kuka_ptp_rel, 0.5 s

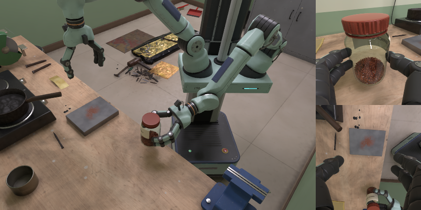R joints 68 19 37 59 -65 113 149, 406 -717 289, 0 0 -100, -72 70 0, 110, tips 0 -67 177, 15 65 178, -15 65 178. L joints -47 68 -5 87 144 41 -93, 598 -447 107, 43 -86 -26, -89 -45 0, 71, tips 0 48 176, 15 -45 178, -15 -47 178. Torso joints 493. Camera 1214 -473 835, -73 5 -68, 4 100 4

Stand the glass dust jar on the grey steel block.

R: PTP_REL {A1 0.07, A2 -0.04, A3 0.04, A4 0.16, A5 0.10, A6 -0.16, A7 0.11}
R: GRIP(110.4)
L: PTP_REL {A1 -4.67, A2 4.67, A3 3.82, A4 -8.53, A5 1.12, A6 -6.24, A7 1.87}
L: GRIP(56.7)
